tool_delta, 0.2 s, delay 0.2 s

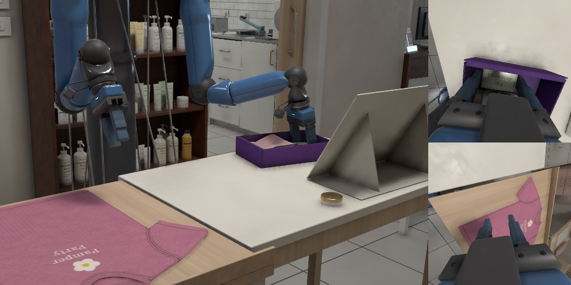R -226 338 1274, 30 87 -40, 53 -50 -69, 38. L 304 461 1728, 19 98 9, 42 0 -91, 81. Base. Camera 1272, 0 26 97, 100 -2 0

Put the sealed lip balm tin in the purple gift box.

R500500500 L505501470498499501500 B500500500
